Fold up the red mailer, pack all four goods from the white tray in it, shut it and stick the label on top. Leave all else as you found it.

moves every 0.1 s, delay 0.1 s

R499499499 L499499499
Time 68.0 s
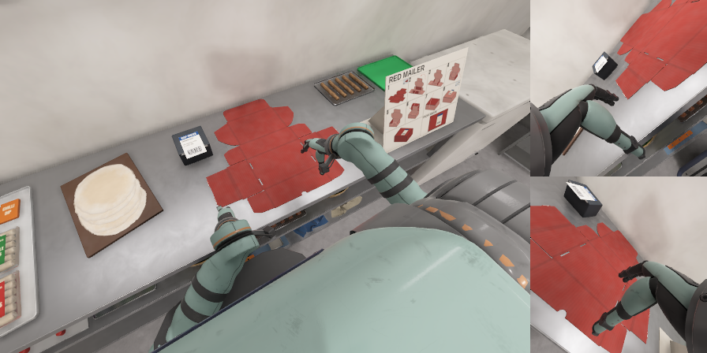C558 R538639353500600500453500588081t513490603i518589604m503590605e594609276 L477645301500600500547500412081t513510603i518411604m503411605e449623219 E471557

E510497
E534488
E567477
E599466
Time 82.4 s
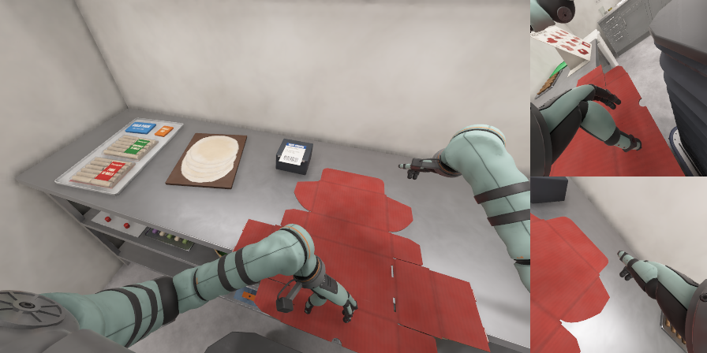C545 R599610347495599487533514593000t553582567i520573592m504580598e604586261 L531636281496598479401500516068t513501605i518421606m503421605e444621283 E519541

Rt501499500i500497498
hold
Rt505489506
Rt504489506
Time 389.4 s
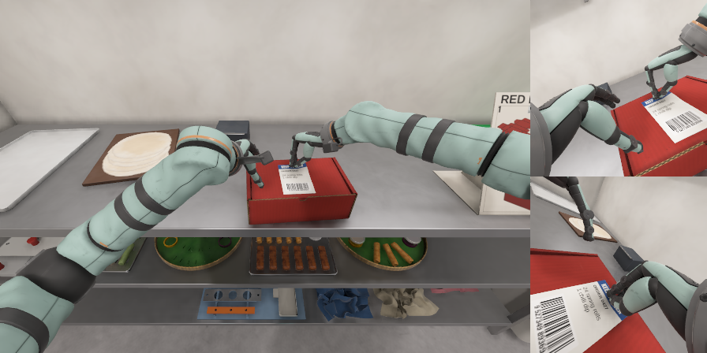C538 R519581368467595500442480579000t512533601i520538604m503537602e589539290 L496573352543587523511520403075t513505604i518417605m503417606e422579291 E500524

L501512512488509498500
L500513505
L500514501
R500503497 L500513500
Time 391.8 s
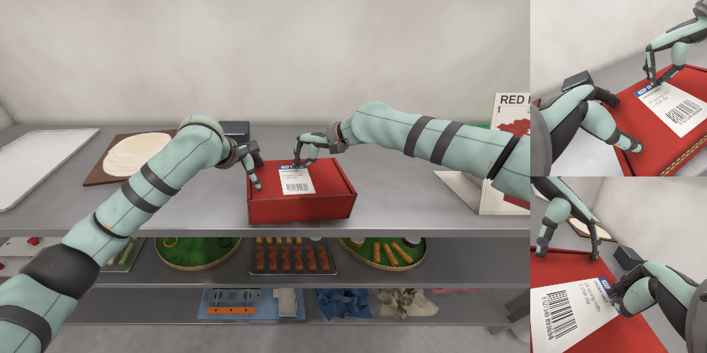C538 R524581365467594500442479579000t511535599i520539605m502542605e595538287 L497581356548588502498504400076t513505604i518417605m504417605e423579292 E500524

R503503470t505526486
R502503469t505518490i503487493m502491495
R502503468t503509495i501497499m501491496
R502501470t502501500i503504503m500493498
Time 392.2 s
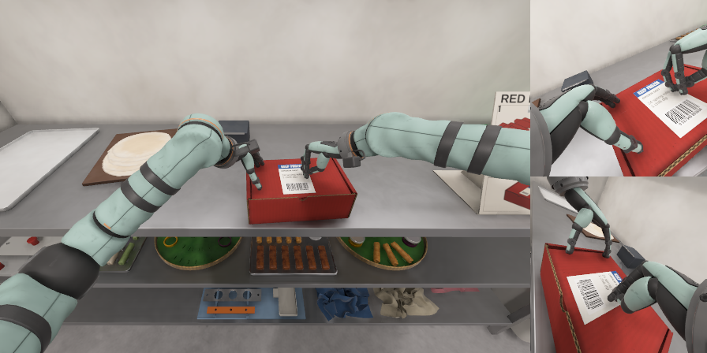C538 R526581354467594501442479579000t509542598i516530600m503545606e602534282 L497580356548588502498504400076t513505604i518417605m503417605e423578292 E500524

R502492481t501494503i504509504m500496499
R502483493t502493503
R501486499i503506502e500494498
Rt501496501e498495500
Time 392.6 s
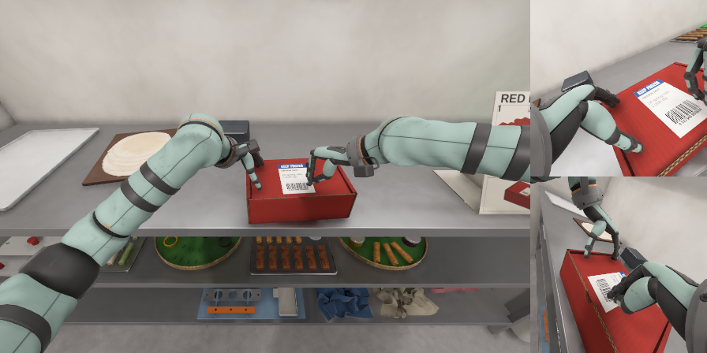C538 R527577346467594500442479579000t509538600i519536603m502543606e606529276 L497580356547588502498504400076t513505604i518417605m503417605e423578291 E500524

R499498500
hold
Rm501498499 Lm496500502
hold
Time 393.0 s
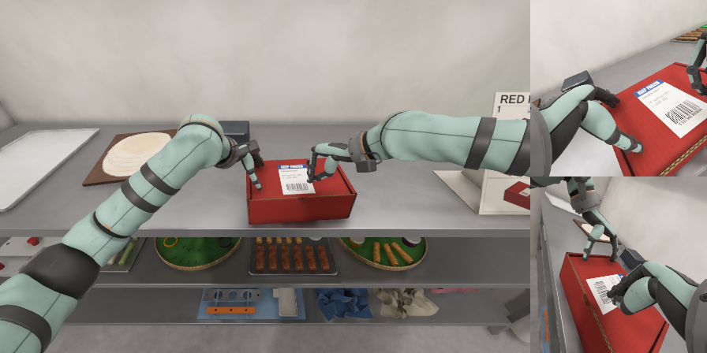C538 R527576346467594500442480579000t509536600i519536603m503542606e606529277 L497581356547588503498504400076t513505604i518417605m503417606e423579291 E500524

R499500501
R499501502
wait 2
Lm497500501
hold
R500492500t501494502i502507503m500502500 L500502500m497500500
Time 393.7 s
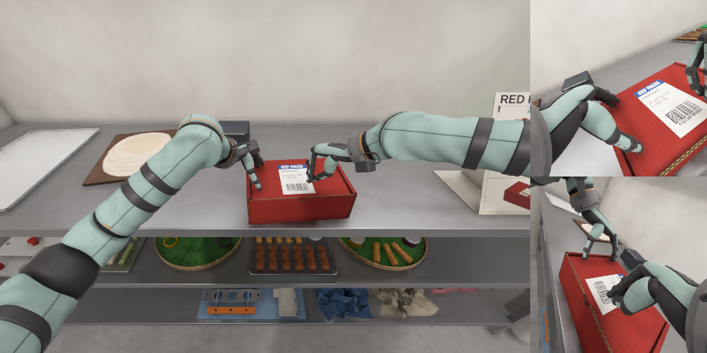C538 R527577347467594500442480579000t509536600i519537604m503542606e605529277 L497581356547588503498504400076t513505604i518417605m503417606e423579292 E500524

R501481500t501482504i503520505m499518502 L500491500
R510475499500502501500t499464503i502539504m499533501 L496481496499500501500m497499500
R524476497498506503500t501465502i502537502m500535500 L490474489502502501500m501499500
R535480495497509504500t501472499i498528498 L485473482504503501500m502500499
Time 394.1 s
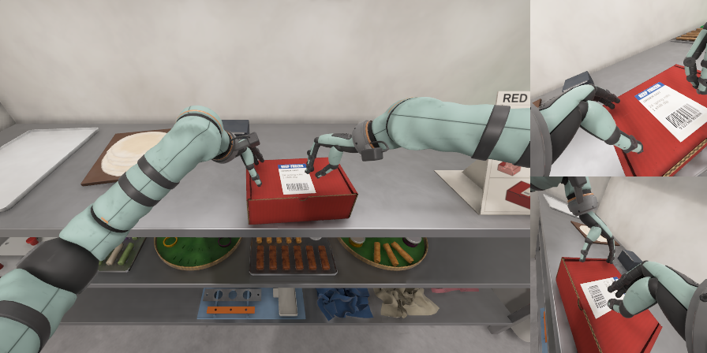C538 R530569346466594500444480580036t509514604i522562609m503563608e609526271 L496575354547588502497503400076t513505604i518417605m500417606e421574291 E500524

R540483496497510505500t502486499i497515498m501514498 L482474478505504501500m503500499
R541486498497510505500 L480477477505505501500
R540487499497510505500 L480479478505505501500m501500500
R540487498497510504500t501500500i499502499 L479479478506504501500
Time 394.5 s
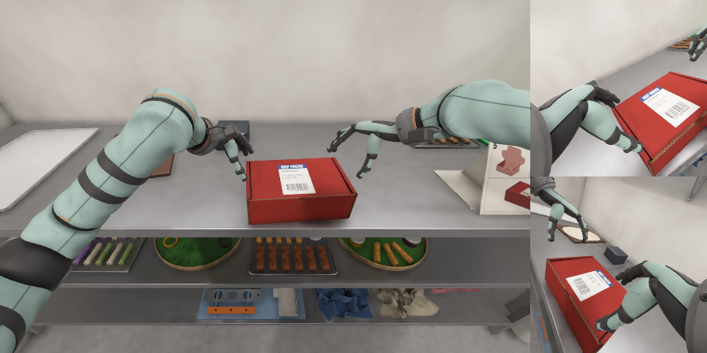C538 R548562345459591502459479589076t511494603i519582606m503583606e617527261 L488565346546589506491512401076t513505604i518417605m503417605e411572289 E500524

R541486497497510504500e511498481 L479477477506504501500
R531488497498507503500t501501501 L484482482504504501500
R514494498499503502500t501501501i499500499 L492491491
hold
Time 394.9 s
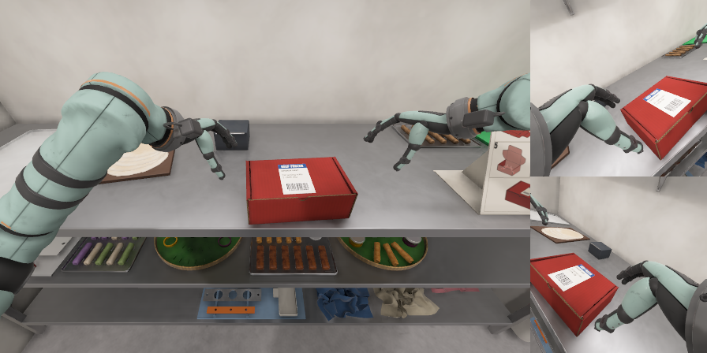C538 R563557344454589504471480594076t512494604i519583606m503583606e621526254 L480557338545589511486519403076t513505604i518417605m503417605e404569286 E500524

hold
hold
hold
hold
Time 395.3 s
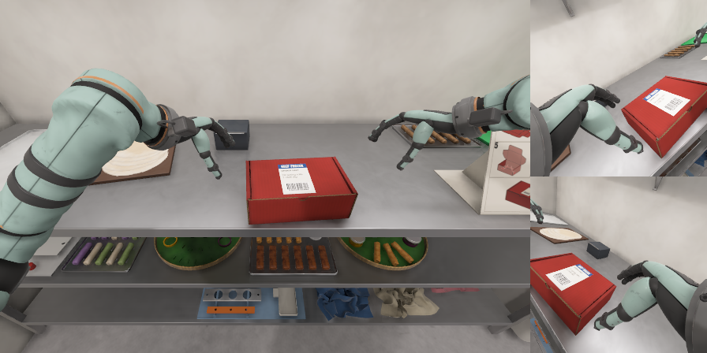C538 R563557344454588504471481594075t513495604i518583605m503583606e621526254 L480557338545589510485519403076t513505604i518417605m503417605e404569286 E500524

R499497497 L499499497
L499499497
hold
hold
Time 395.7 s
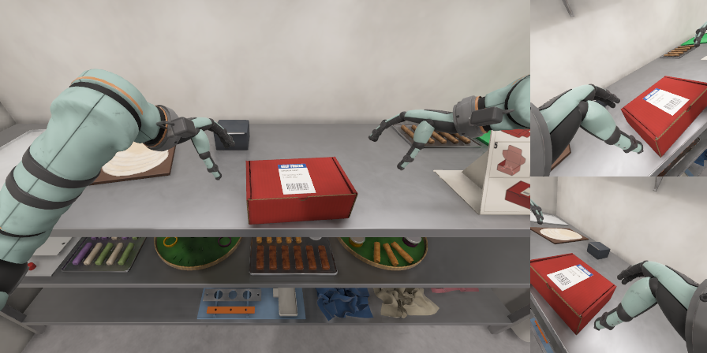C538 R563557344454589504471481594075t513495604i518583605m503583606e621526254 L480557338545589510485519403076t513505604i518417605m503417605e404569286 E500524

hold
hold
hold
hold
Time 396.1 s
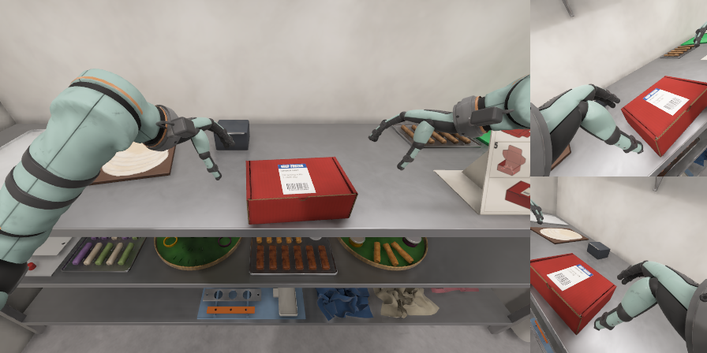C538 R563557344454589504471481594075t513495604i518583605m503583606e621526254 L480557338545589510485519403076t513505604i518417605m503417605e404569286 E500524

hold
hold
hold
hold
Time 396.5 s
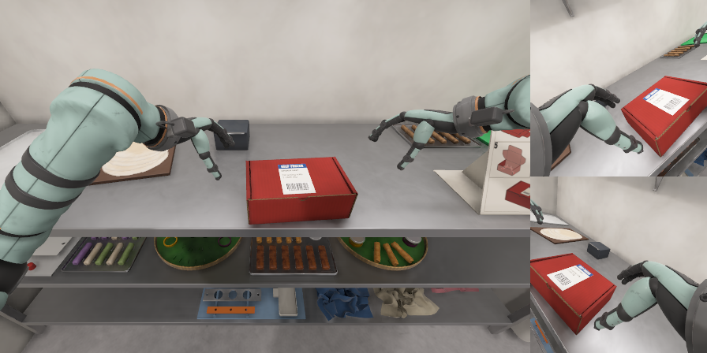C538 R563557344454589504471481594075t513495604i518583605m503583606e621526254 L480557338545589510485519403076t513505604i518417605m503417605e404569286 E500524

done
